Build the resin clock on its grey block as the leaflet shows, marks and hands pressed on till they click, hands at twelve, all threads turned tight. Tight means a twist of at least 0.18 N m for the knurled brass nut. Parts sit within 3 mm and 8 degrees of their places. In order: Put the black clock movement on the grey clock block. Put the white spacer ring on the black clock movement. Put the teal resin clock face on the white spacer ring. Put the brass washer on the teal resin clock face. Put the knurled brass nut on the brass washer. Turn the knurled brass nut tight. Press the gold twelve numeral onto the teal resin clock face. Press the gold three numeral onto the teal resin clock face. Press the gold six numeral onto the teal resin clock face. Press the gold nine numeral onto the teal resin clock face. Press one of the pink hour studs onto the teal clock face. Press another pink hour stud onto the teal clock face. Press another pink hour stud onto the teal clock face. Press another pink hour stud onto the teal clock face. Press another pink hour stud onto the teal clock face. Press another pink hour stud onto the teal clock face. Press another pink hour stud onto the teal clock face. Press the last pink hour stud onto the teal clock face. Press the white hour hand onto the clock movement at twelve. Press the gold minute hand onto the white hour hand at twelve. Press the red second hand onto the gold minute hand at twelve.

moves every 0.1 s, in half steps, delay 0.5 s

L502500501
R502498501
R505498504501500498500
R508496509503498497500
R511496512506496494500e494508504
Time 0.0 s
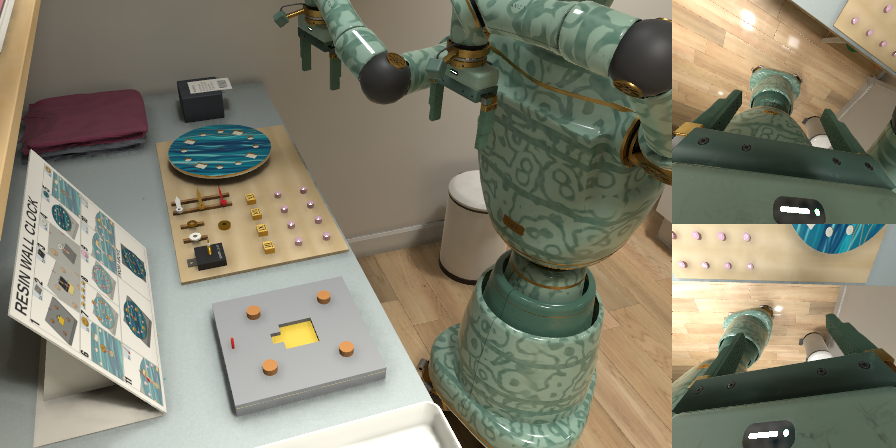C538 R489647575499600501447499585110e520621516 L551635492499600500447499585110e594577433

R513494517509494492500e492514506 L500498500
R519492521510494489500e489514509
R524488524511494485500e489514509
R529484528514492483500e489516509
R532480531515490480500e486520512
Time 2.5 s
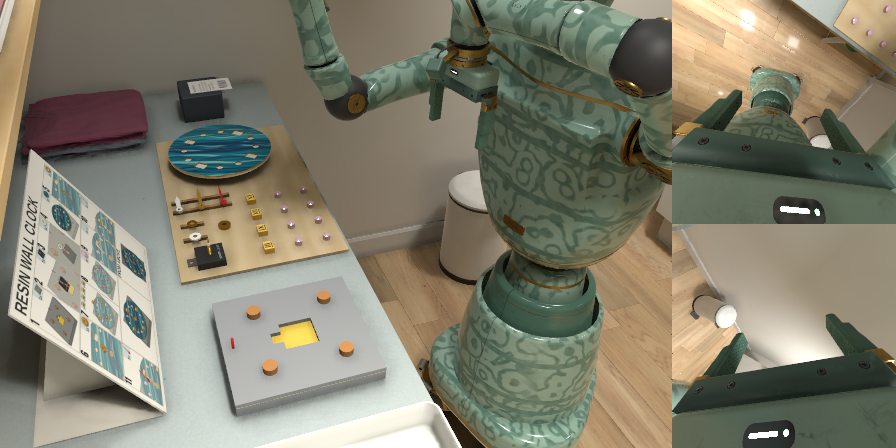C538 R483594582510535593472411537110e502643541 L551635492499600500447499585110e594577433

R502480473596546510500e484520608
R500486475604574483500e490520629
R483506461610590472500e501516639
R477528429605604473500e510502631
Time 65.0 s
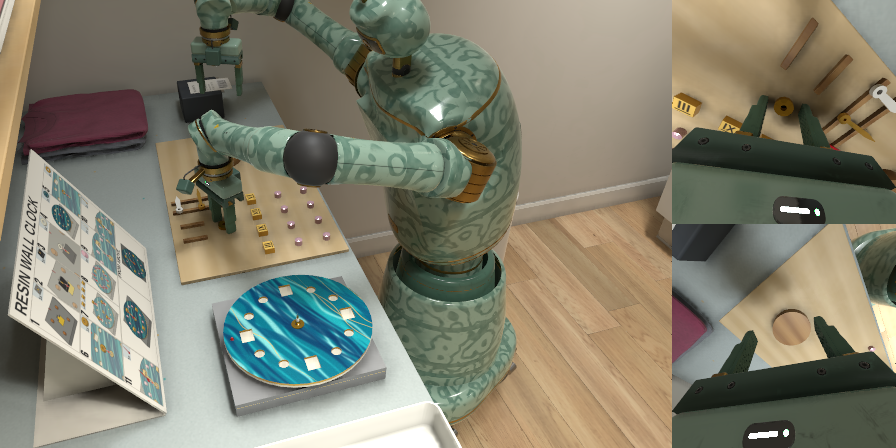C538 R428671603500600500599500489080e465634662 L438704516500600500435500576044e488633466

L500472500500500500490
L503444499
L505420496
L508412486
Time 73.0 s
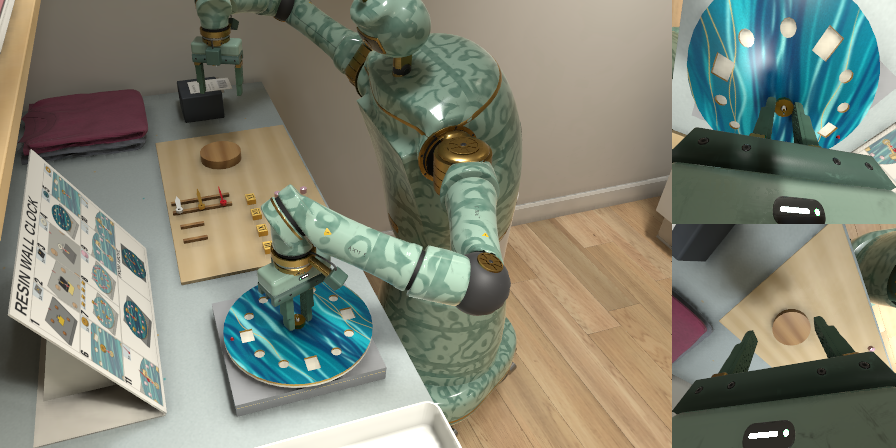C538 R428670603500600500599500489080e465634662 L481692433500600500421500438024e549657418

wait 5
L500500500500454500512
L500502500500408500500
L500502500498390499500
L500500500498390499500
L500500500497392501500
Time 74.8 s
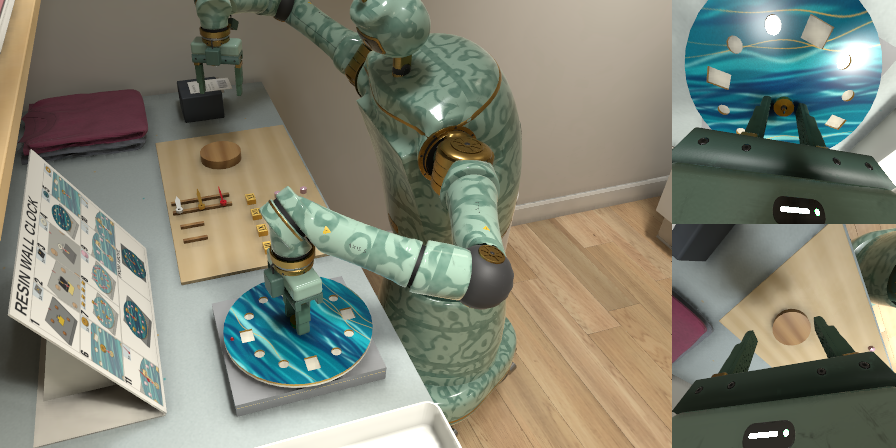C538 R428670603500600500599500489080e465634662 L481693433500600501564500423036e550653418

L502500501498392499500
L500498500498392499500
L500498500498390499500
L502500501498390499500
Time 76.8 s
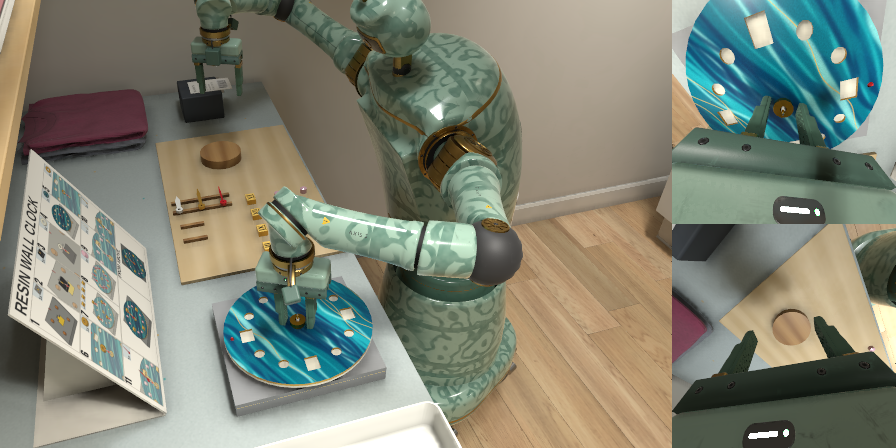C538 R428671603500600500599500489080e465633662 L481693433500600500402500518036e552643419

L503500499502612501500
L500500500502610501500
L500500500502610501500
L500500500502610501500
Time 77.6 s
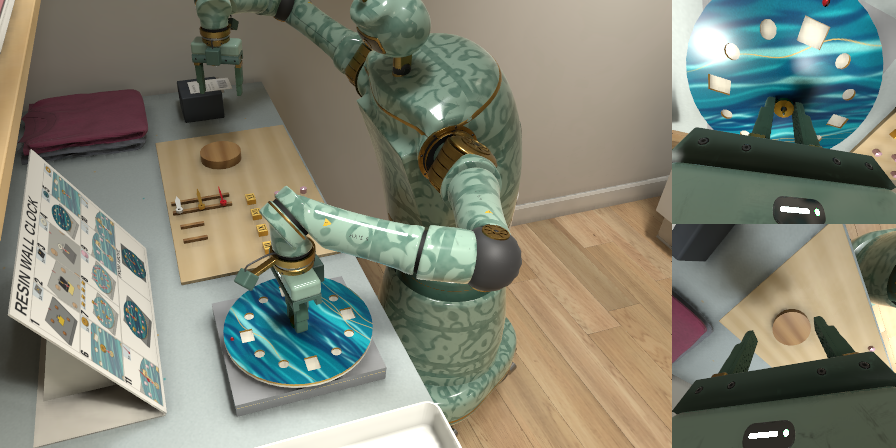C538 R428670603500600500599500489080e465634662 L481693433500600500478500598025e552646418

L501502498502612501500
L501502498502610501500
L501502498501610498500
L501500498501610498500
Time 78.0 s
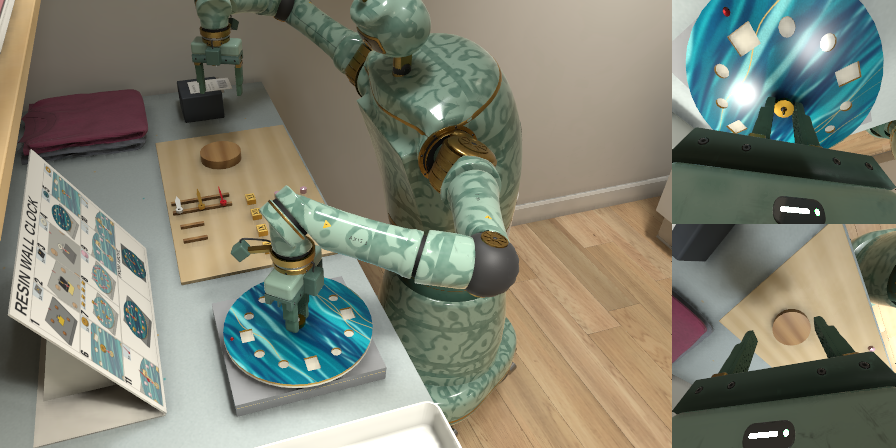C538 R428670603500600500599500489080e465634662 L481693433500600500550500587025e551648418

L499500497502610501500
L499500497502610501500
L499500497500604500500
L498500499500578500500
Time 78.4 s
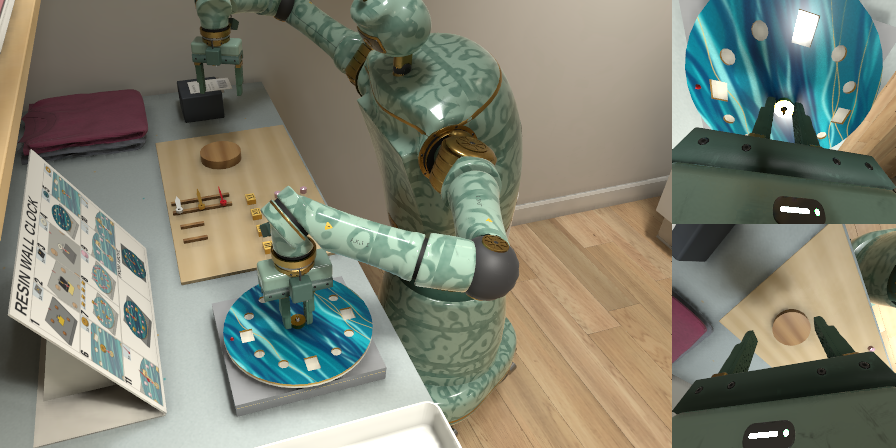C538 R428671603500600500599500489080e465633662 L481693434500600500599500510025e551651418

L498500499499552502500
L499500497499538502500
L499500497500536500500
L498500499502536501500e500496500
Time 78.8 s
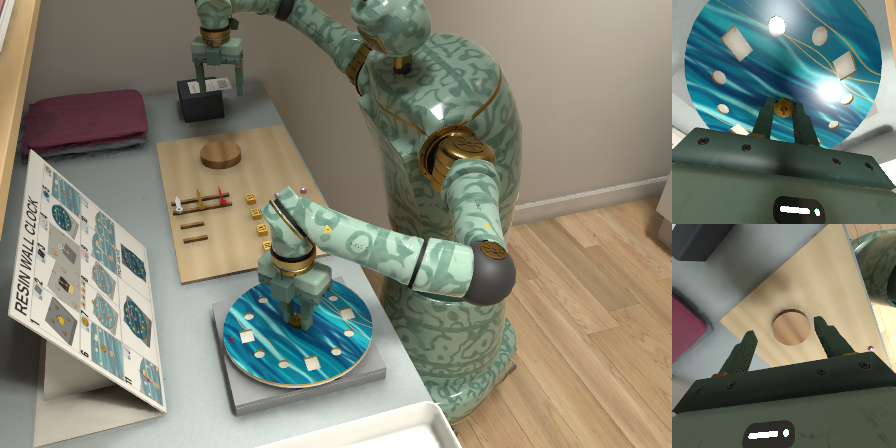C538 R428670603500600500599500489080e465633662 L481693434500600500575500434025e550653418

L498500499502540501500
L498500499502566501500
L498500499502590501500
L498500499502578501500
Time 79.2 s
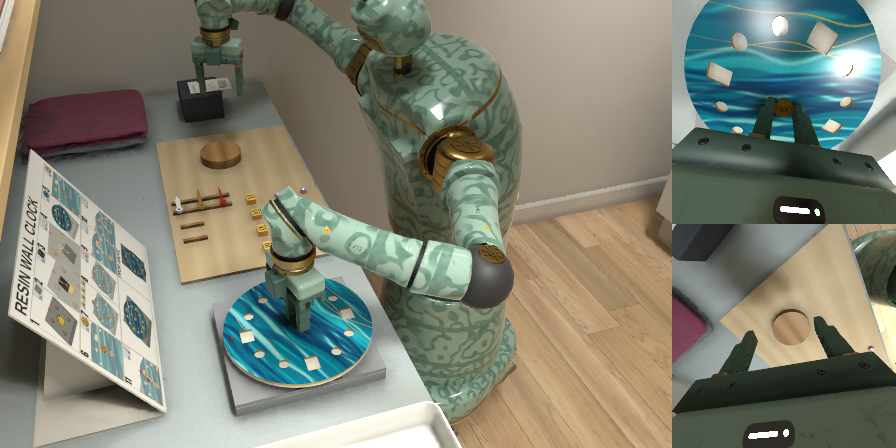C538 R428670603500600500599500489080e465633662 L481693433500600500551500414025e550654418

L498500499502550501500
L498500499502538501500
L498500499502536501500
L498500499502536501500
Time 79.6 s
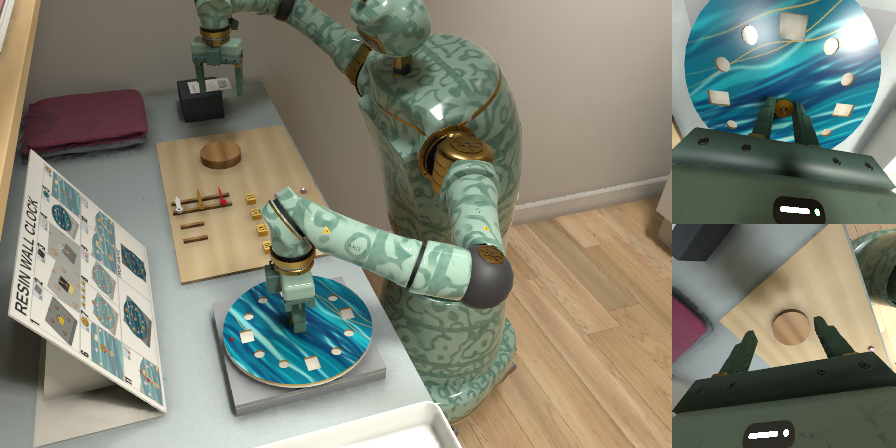C538 R428670603500600500599500489080e465634662 L481693433501600500501500400025e550655418

L499500502502540501500
L499500502502568501500
L499500502502588501500
L499500502502560501500
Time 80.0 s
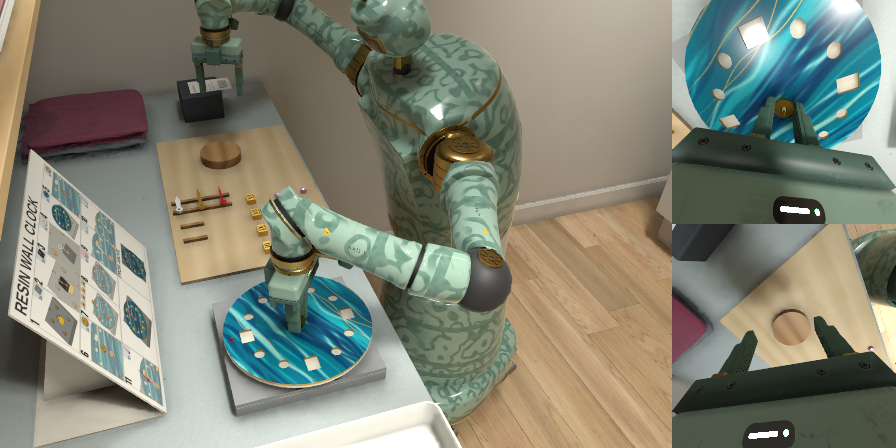C538 R428670603500600500599500489080e465634662 L481693433500600500471500404025e550656418

L499500502501522498500
L500500500501504498500
hold
hold
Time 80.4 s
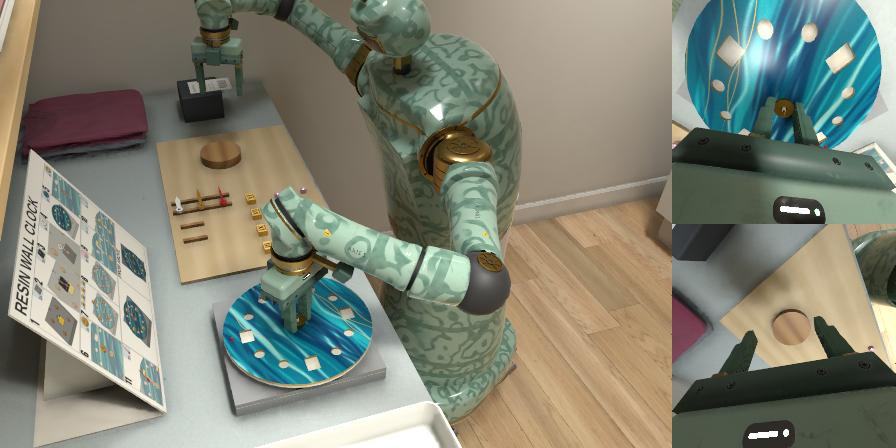C538 R428670603500600500599500489080e465634662 L481693433500600500433500425025e550657418

L500500500500452500511
L499500502498406499500
L499498502498390499500
L502498501500390500500
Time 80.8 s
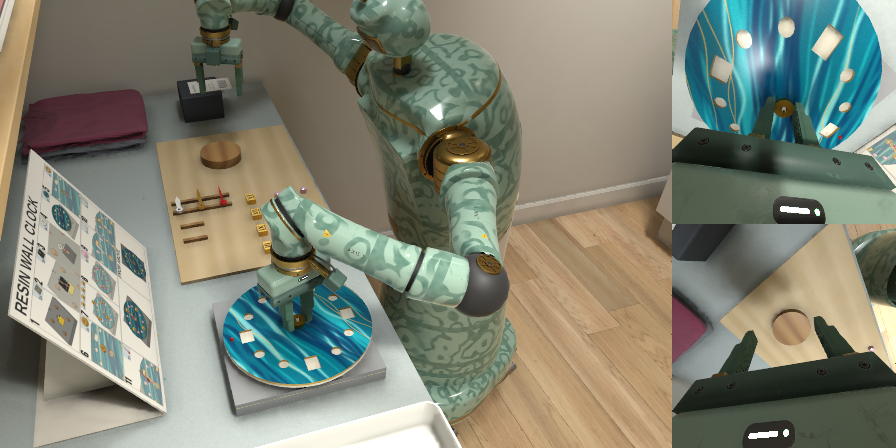C538 R428670603500600500599500489080e465634662 L481693433500600500421500439025e549658418

L503500499500390500500
L502500501498390499500e507482500
L500498500498388499500
L500498500497390501500
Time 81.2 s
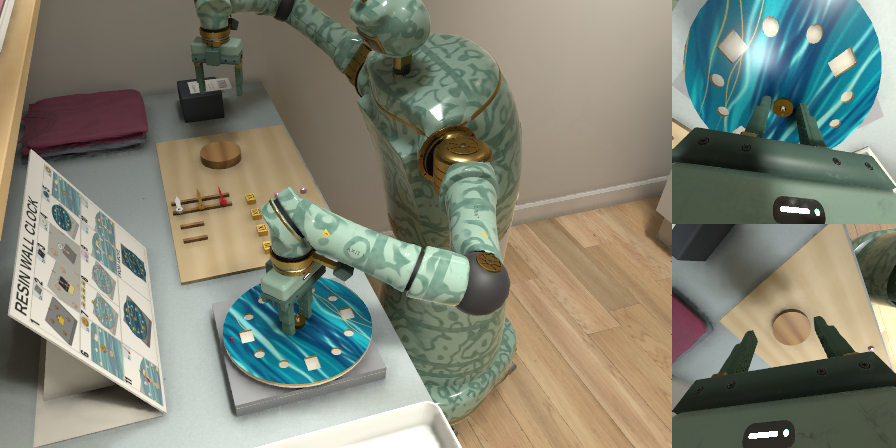C538 R428671603500600500599500489080e465634662 L481693433500600500465500406036e549657418

L502500501498392499500
L502498501498390499500
L502498501498390499500
L502498501498392499500
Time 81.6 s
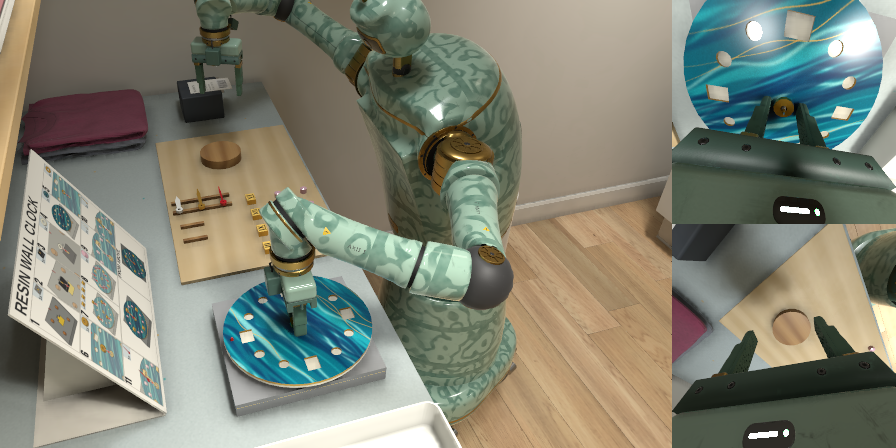C538 R428670603500600500599500489080e465634662 L481693433500600500537500407036e550654418

L500500500498390499500
L500500500497392501500
L502498501497388501500
L503498499498390499500
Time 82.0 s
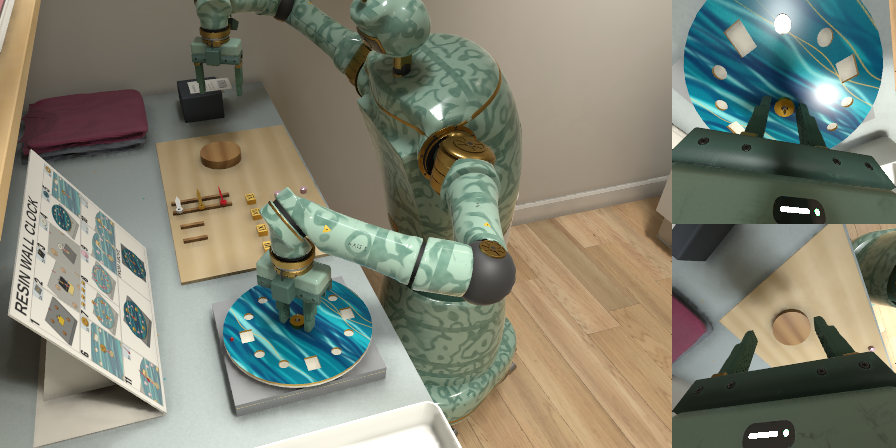C538 R428671603500600500599500489080e465634662 L481693433500600500594500465036e551652418

L502500501498392499500e504484500
L500498500498392499500
L500498500500390500500
L502500501500390500500
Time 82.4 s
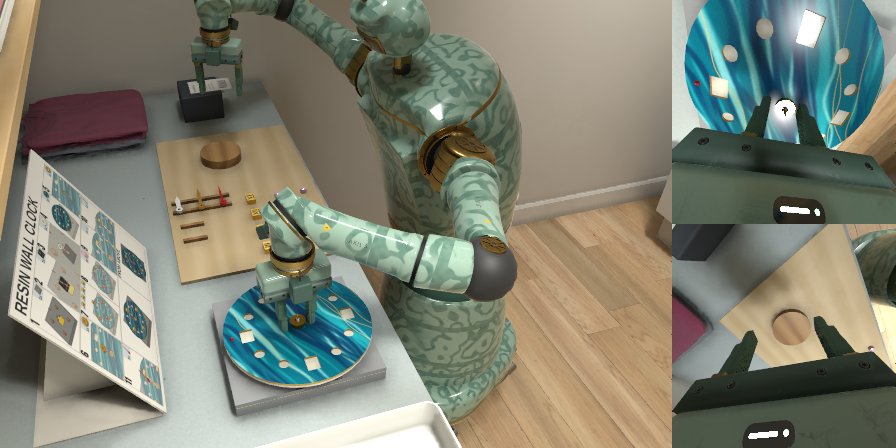C538 R428671603500600500599500489080e465634662 L481693433500600500583500556036e551650418

L502500501498390499500
L502498501498390499500
L500498500498390499500
L500498500498390499500
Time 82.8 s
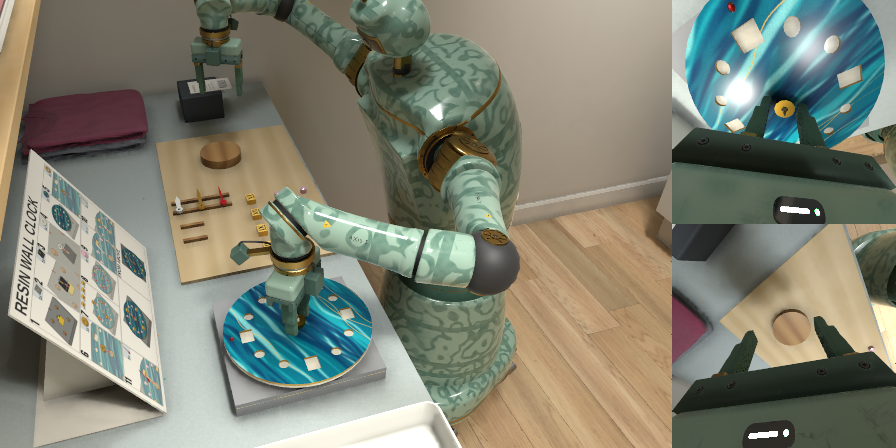C538 R428671603500600500599500489080e465634662 L481693433500600500515500599036e551647418

Re500500500 L502498501498390499500e502484504
L502498501497398501500
L502498501499438502500
L502500501500478500500
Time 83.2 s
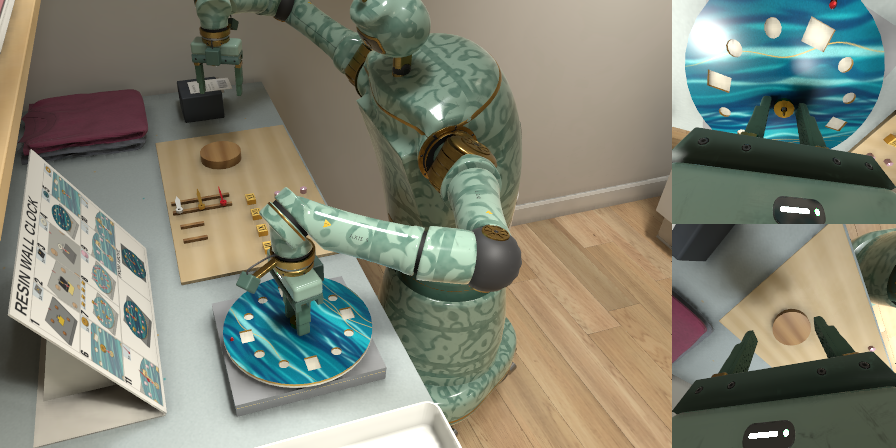C538 R428670603500600500599500489080e465634662 L481693433500600500436500577036e552646418

hold
hold
L500498500502548501464
L500498500502594501500
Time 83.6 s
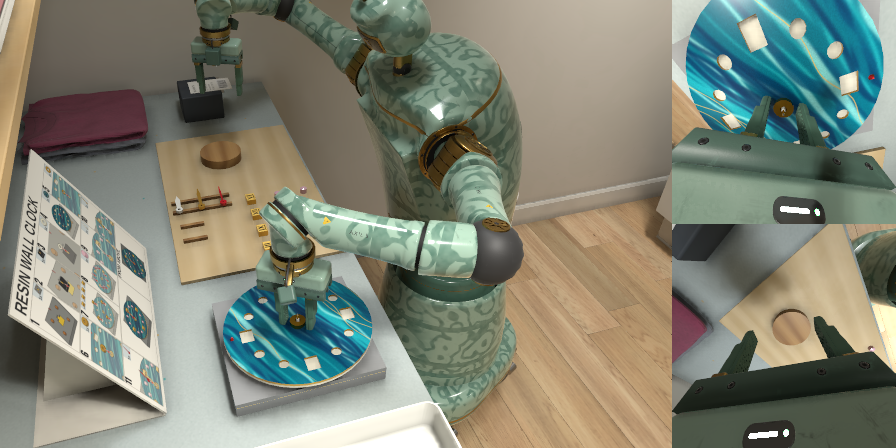C538 R428670603500600500599500489080e465633662 L481693433500600500402500522036e552643419

L500500500502608501500
L500500500502610501500
L501500498502610501500
L501500498500610500500
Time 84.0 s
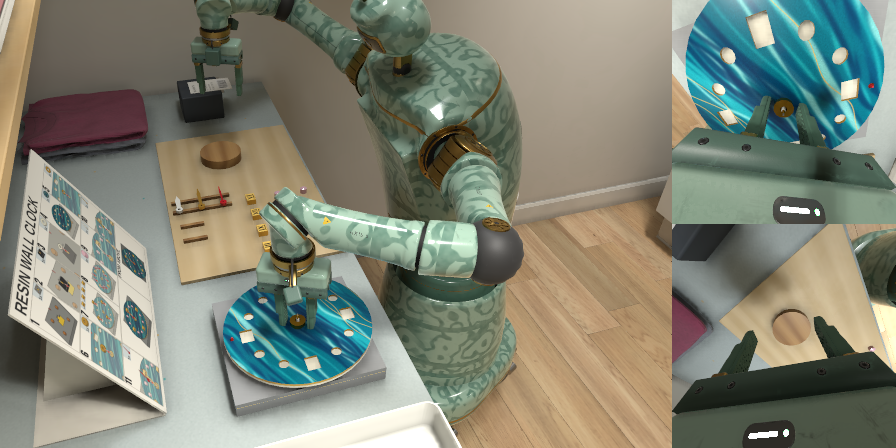C538 R428671603500600500599500489080e465634662 L481693433500600500403500523036e552643419

L500500500500610500500
L500500500502610501500e498504499
L500500500502610501500
L500500500502610501500
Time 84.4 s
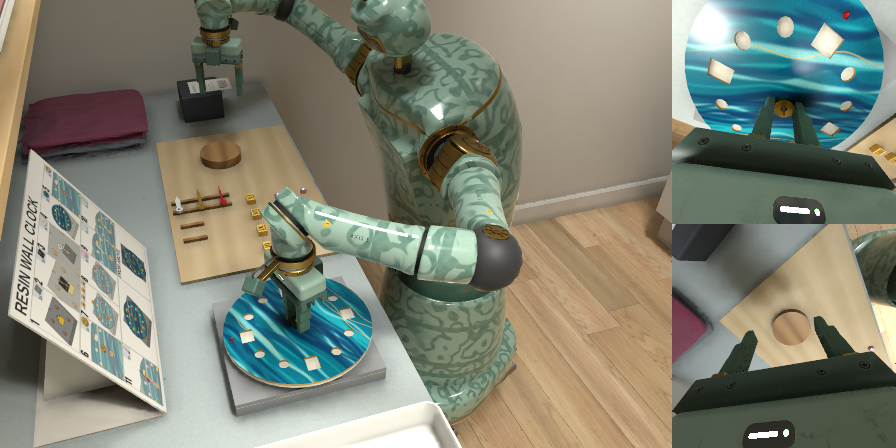C538 R428670603500600500599500489080e465634662 L481693433500600500450500587026e552646418

L501500498503610499500
L501500498503610499500
L500500500502610501500
L500500500502608501500
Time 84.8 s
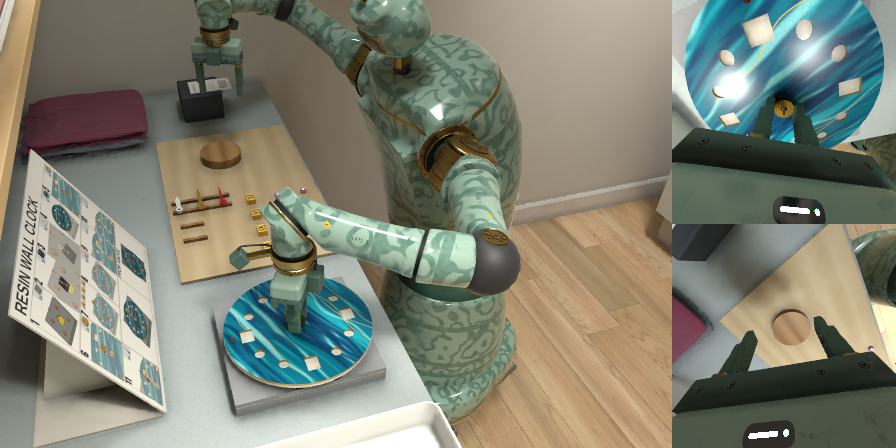C538 R428671603500600500599500489080e465634662 L481693433500600500541500591026e551648418

L500500500501610498500
L500500500501610498500e496506500
L501500498502612501500
L501500498502612501500
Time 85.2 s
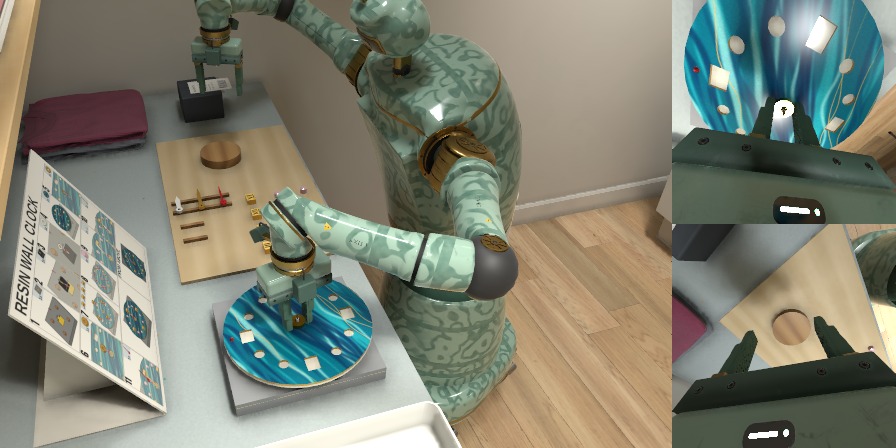C538 R428670603500600500599500489080e465634662 L481693433500600500595500531026e551651418

L500500500502610501500
L500500500500608500500
L498500499500610500500e496504500
L498500499502610501500
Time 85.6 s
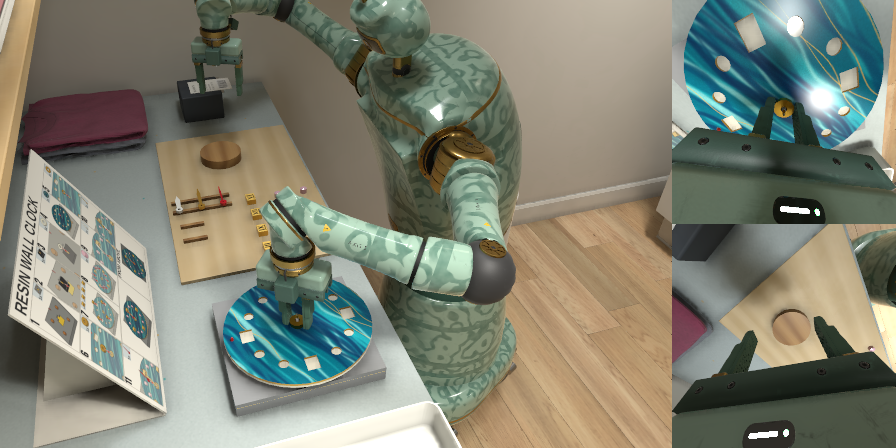C538 R428670603500600500599500489080e465634662 L481693433500600500586500450026e551652418

L498500499502610501500
L498500499502608501500
L500500500503610499500
L500500500503602499500
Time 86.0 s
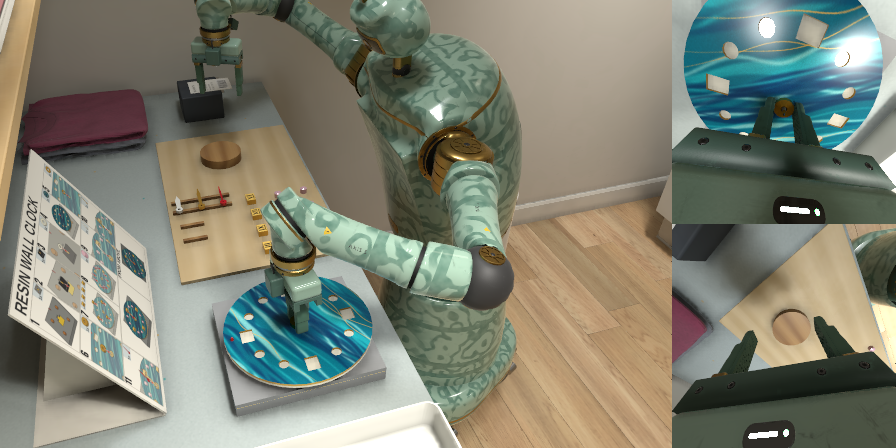C538 R428670603500600500599500489080e465634662 L481693433500600500521500402026e550654418

L500500500502562501500
L500500500500522500500
hold
hold
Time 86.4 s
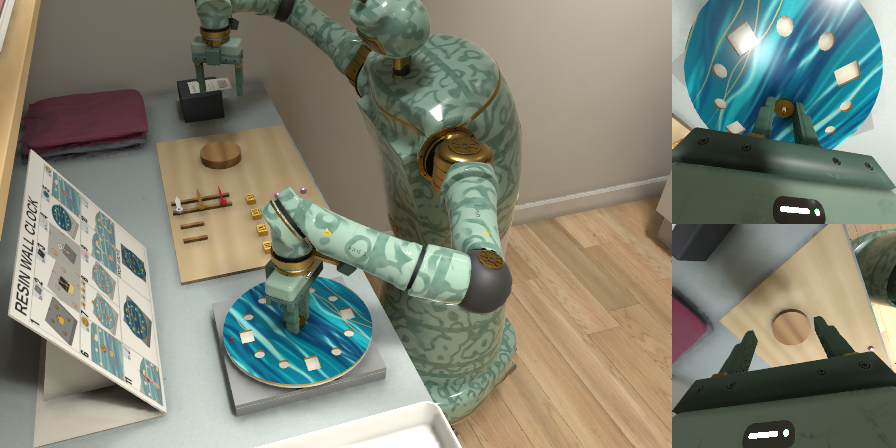C538 R428670603500600500599500489080e465634662 L481693433500600500441500419026e550657418

L500500500500454500510
L500500500500406500500
L500500500500388500500
L500498500498388499500
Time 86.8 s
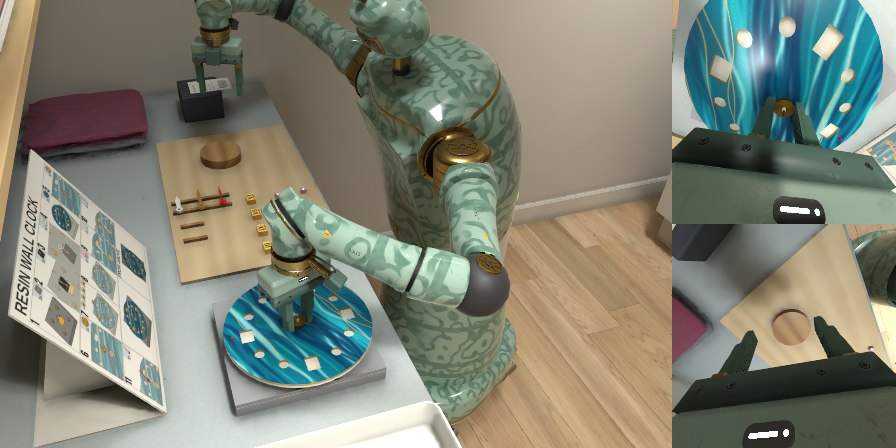C538 R428670603500600500599500489080e465634662 L481693433500600499421499439026e549658418

L502498501498388499500
L501498503500392500500
L502498501497392501500e504486500
L500498500497390501500
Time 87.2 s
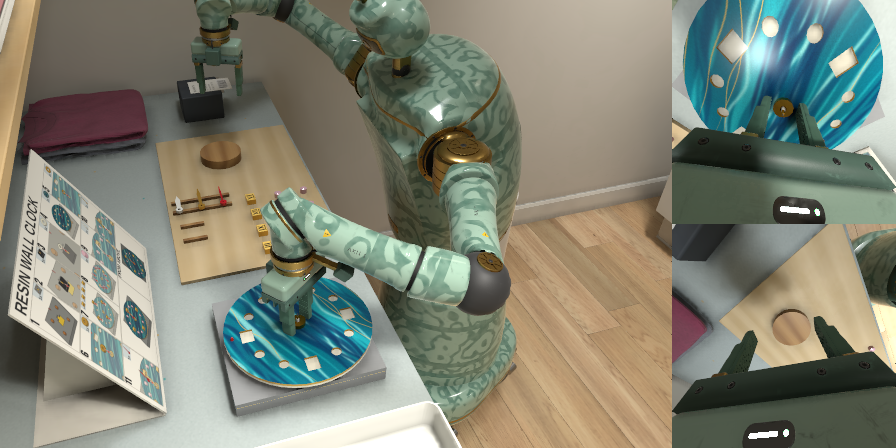C538 R428671603500600500599500489080e465634662 L481693433500600500455500411036e550657418

L500498500498390499500
L502500501498390499500
L502500501498392499500
L502498501498390499500
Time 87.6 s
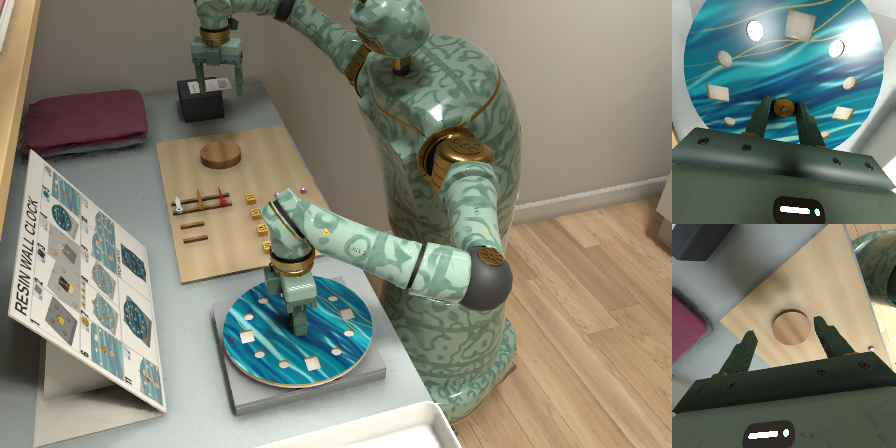C538 R428670603500600500599500489080e465634662 L481693433500600500546500411036e550654418

L502498501498390499500e504484500
L500500500497390501500
L501498498497392501500
L503498499498392499500
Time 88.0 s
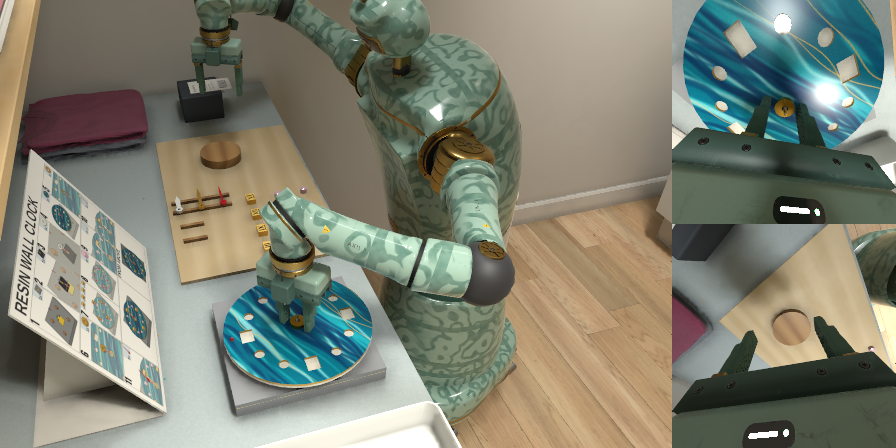C538 R428671603500600500599500489080e465634662 L481693433500600500594500465036e550652418

L502498501498392499500
L501500503498390499500
L500500500500392500500
L500498500499390502500
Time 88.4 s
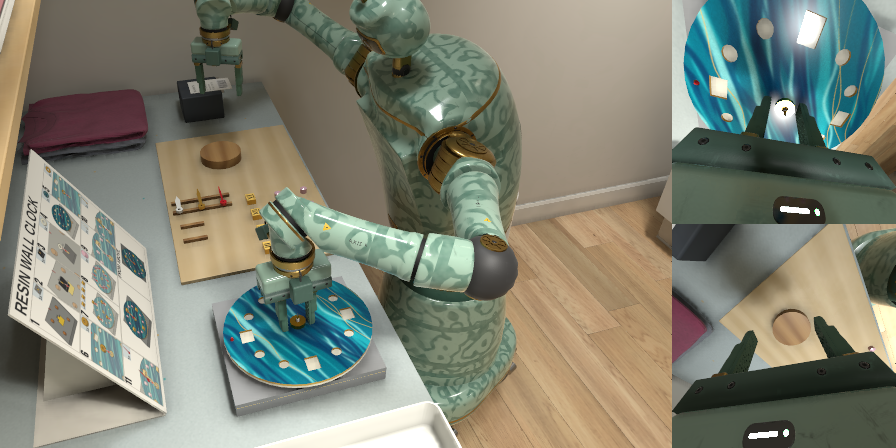C538 R428671603500600500599500489080e465634662 L481693433500600500588500547036e551650418

L502498501497388501500e504484500
L502498501498390499500
L502498501498390499500
L502500501498392499500
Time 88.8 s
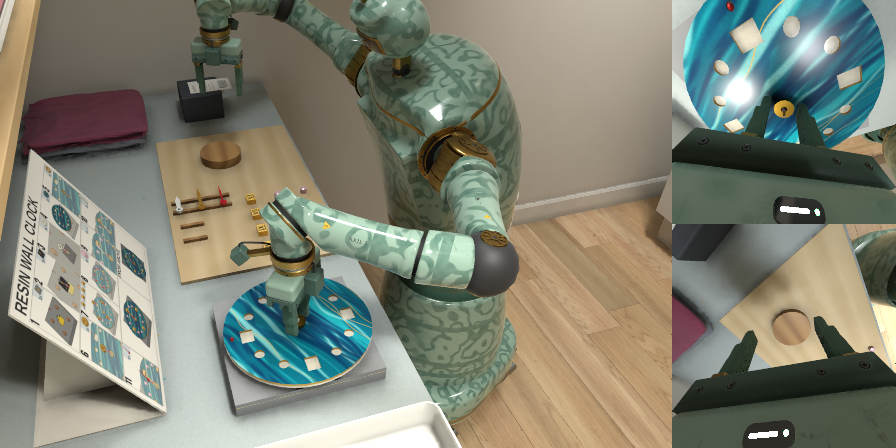C538 R428671603500600500599500489080e465634662 L481693433500600500515500599036e551648418

L500500500500390500500
L500498500500398500500
L502498501498438499500
L502500501500478500500
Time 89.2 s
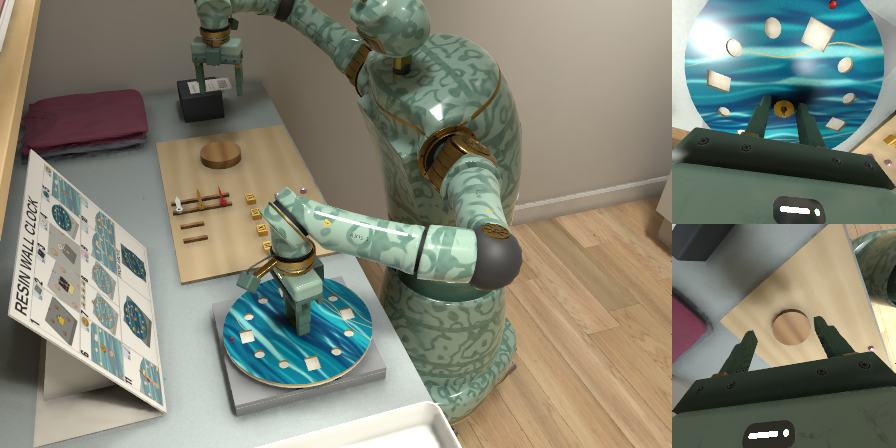C538 R428671603500600500599500489080e465634662 L481693433500600500436500577036e552645418

hold
hold
hold
L502498501500548500464
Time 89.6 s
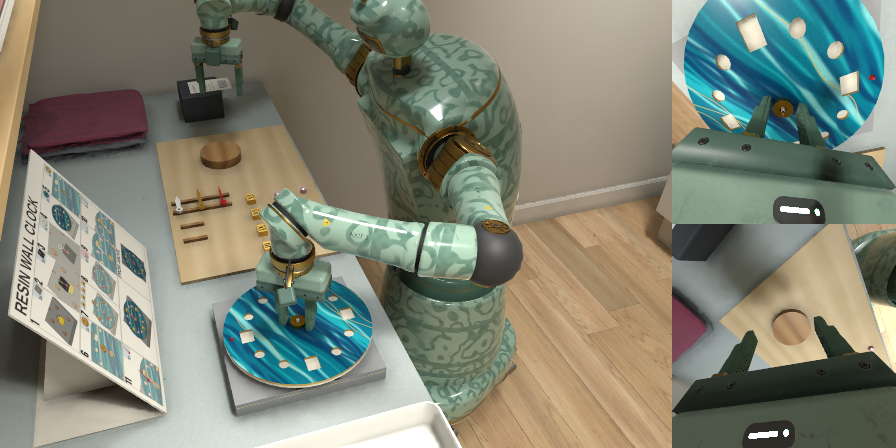C538 R428670603500600500599500489080e465634662 L481693433500600500402500522036e552644419

L502498501500594500500
L500500500502608501500
L500500500502610501500e501506498
L500500500502610501500
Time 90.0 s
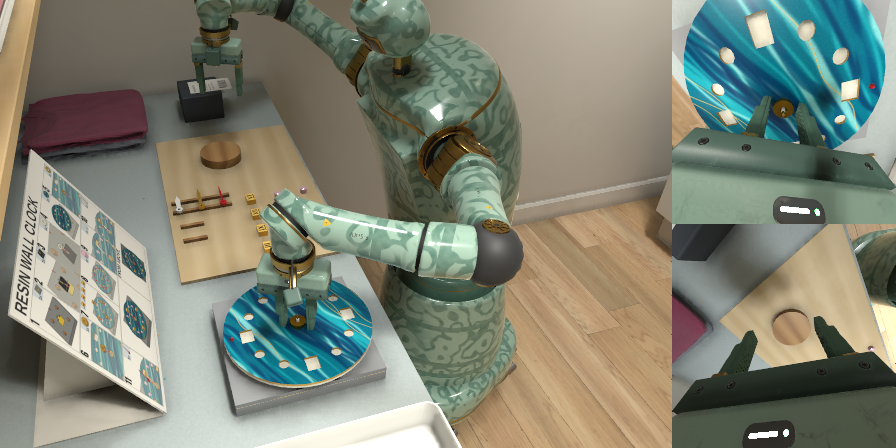C538 R428670603500600500599500489080e465634662 L481693433500600500402500517036e552644419

L500500500502612501500
L500500500502608501500
L500500500502608501500
L501500498503612499500
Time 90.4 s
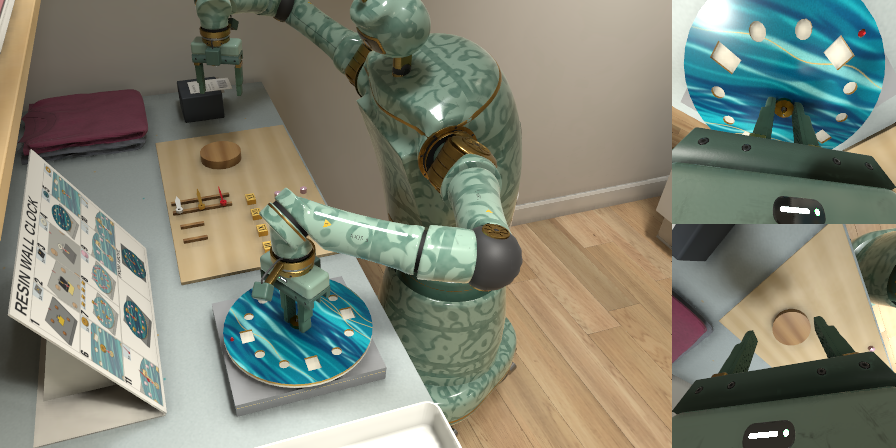C538 R428670603500600500599500489080e465634662 L481693433500600500433500574024e552645418

L501500498503610499500
L500500500503608499500
L500500500502610501500e500504500
L500500500502610501500
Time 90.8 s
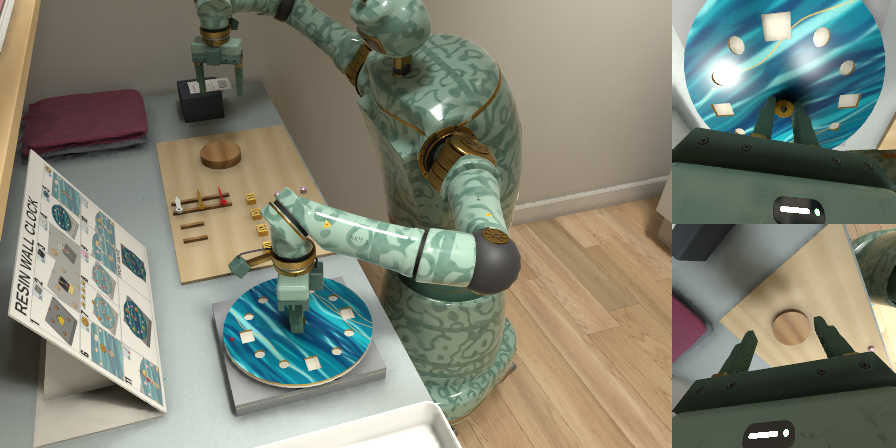C538 R428670603500600500599500489080e465634662 L481693433500600499521501598024e551648418

L500500500503608499500
L500500500503610499500
L500500500502610501500
L501500498502608501500
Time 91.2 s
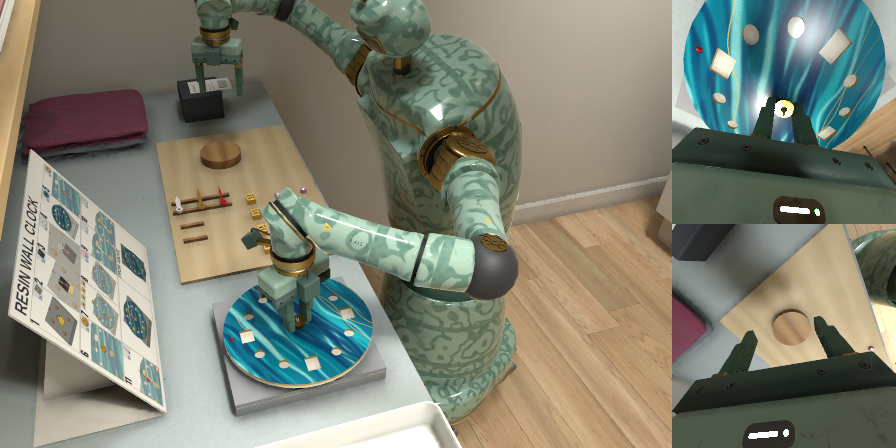C538 R428670603500600500599500489080e465634662 L481693433500600500581500559024e551650418

L501500498502610501500
L500500500500612500500
L500500500500610500500
L498498499503610499500e498504499
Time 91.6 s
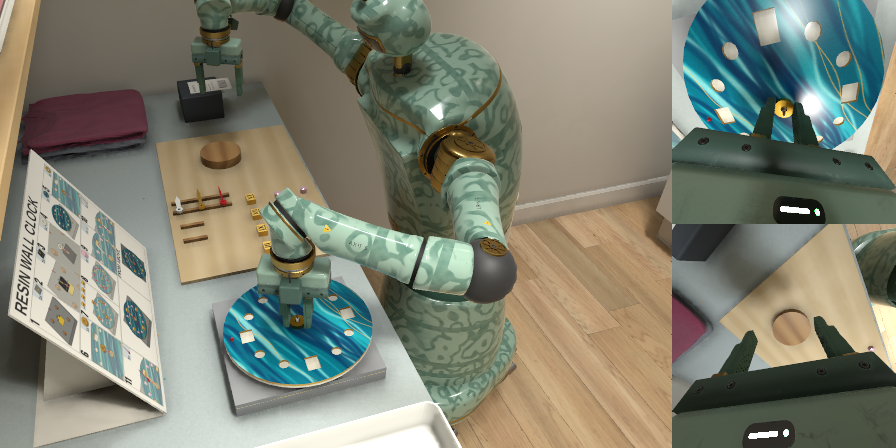C538 R428671603500600500599500489080e465634662 L481693433500600500595500469024e551652418

L498498499503612499500
L500500500502610501500
L500500500502610501500
L500500500502608501500
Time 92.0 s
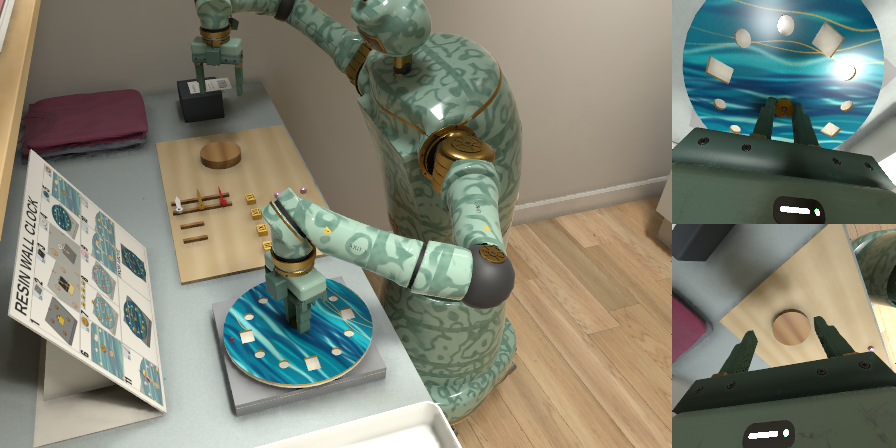C538 R428670603500600500599500489080e465634662 L481694433500600500541500409024e550655418

L500500500503600499500
L500500500503564499500
hold
L500500500501504498500
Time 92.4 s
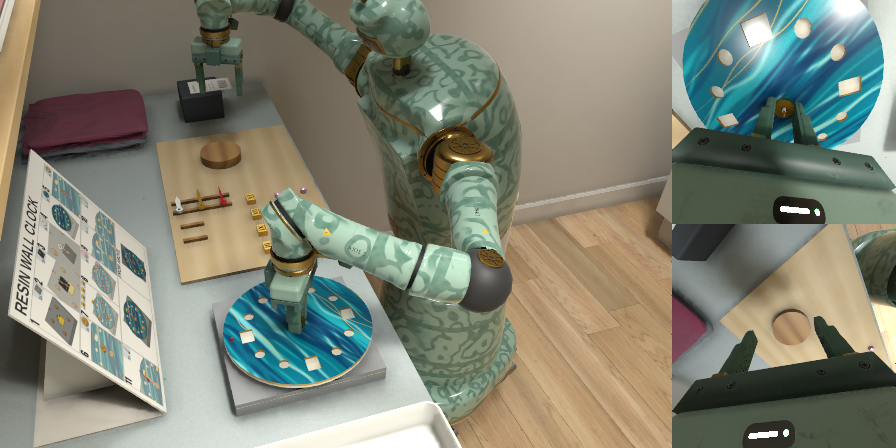C538 R428670603499600500599501489080e465634662 L481694433500600500469499405024e550656418

hold
hold
L500500500500452500512
L500500500500406500500
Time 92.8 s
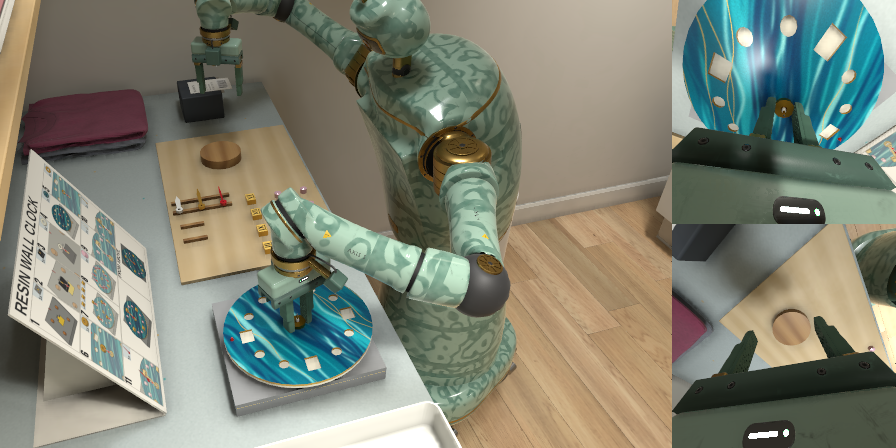C538 R428670603500600500599500489080e465634662 L481694433500600500421500439024e550658418

L500498500498390499500
L502498501498390499500
L501498503498388499500e504482500
L502498501498392499500
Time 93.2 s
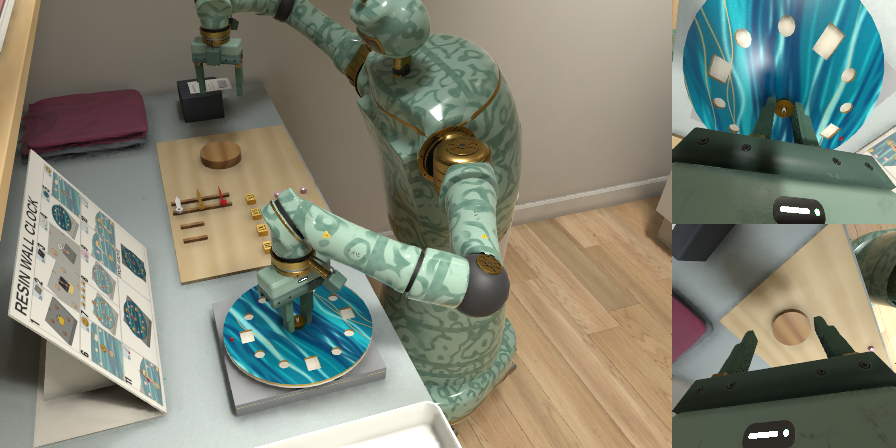C538 R428670603500600500599500489080e465634662 L481694433500600500430500429036e550658418

L500498500497390501500
L500500500497390501500
L502500501497390501500
L502498501498390499500
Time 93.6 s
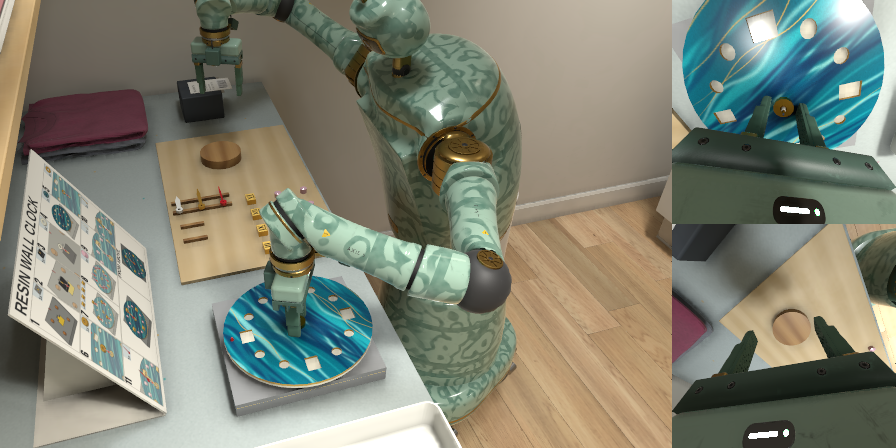C538 R428671603500600500599500489080e465634662 L481694433500600500496500400036e550656418

L502498501500390500500
L500500500498390499500
L501500498498392499500
L503498499497390501500
